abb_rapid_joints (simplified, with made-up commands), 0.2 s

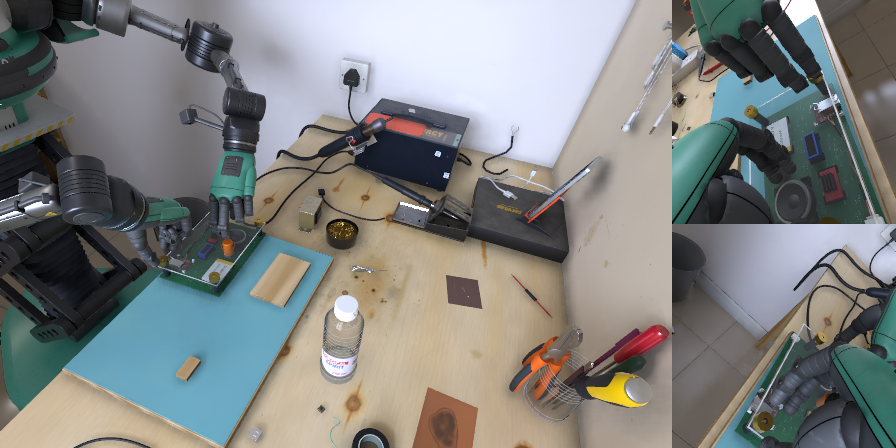R joints 53 28 -41 88 80 -89 -60, 496 -70 80, 1 -1 -100, -18 98 -1, 26, tips 15 26 125, 24 67 125, 6 67 126, -10 40 66, -22 40 59. L joints 68 40 -68 91 84 -58 -30, 533 64 61, 1 0 -100, -32 95 -1, 38, tips 15 -21 124, 24 -75 125, 6 -75 125, -10 -40 66, -21 -40 59. Torso joints 218. Base. Camera 926 -399 558, -27 72 -64, 91 41 7
T_ROB_R: MoveAbsJ [53.2,27.6,-40.6,88.4,79.8,-89.1,-59.8], v10, fine, tool0;
T_ROB_R: g_MoveTo 25.9;
T_ROB_R: Set_thumb [14.9,26.1,124.5];
T_ROB_R: Set_index [23.6,67.0,125.4];
T_ROB_R: Set_middle [6.0,66.9,125.6];
T_ROB_R: Set_ring [-9.7,40.5,65.7];
T_ROB_R: Set_little [-21.7,39.5,59.2];
T_ROB_L: MoveAbsJ [68.2,39.9,-68.2,91.0,84.5,-57.8,-30.3], v10, fine, tool0;
T_ROB_L: g_MoveTo 38.4;
T_ROB_L: Set_thumb [15.1,-21.2,124.2];
T_ROB_L: Set_index [24.3,-74.6,125.3];
T_ROB_L: Set_middle [6.4,-74.6,125.3];
T_ROB_L: Set_ring [-9.5,-40.5,65.7];
T_ROB_L: Set_little [-21.3,-39.5,59.1];
Set_torso [217.7];
Set_base [0.0,0.0,0.0];

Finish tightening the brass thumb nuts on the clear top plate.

T_ROB_R: MoveAbsJ [53.1,27.6,-40.6,88.7,80.3,-89.6,-60.0], v30, fine, tool0;
T_ROB_R: Set_thumb [15.0,26.0,124.5];
T_ROB_R: Set_index [23.6,66.4,125.4];
T_ROB_R: Set_middle [6.0,66.6,125.6];
T_ROB_R: Set_ring [-9.8,40.7,65.4];
T_ROB_R: Set_little [-21.3,39.6,58.7];
T_ROB_L: MoveAbsJ [67.5,40.0,-68.4,90.5,84.6,-57.1,-31.1], v30, fine, tool0;
T_ROB_L: g_MoveTo 44.4;
T_ROB_L: Set_thumb [15.2,-16.1,125.1];
T_ROB_L: Set_index [24.1,-75.5,125.4];
T_ROB_L: Set_middle [6.4,-74.0,125.6];
T_ROB_L: Set_ring [-9.6,-40.6,66.2];
T_ROB_L: Set_little [-21.1,-39.5,59.6];
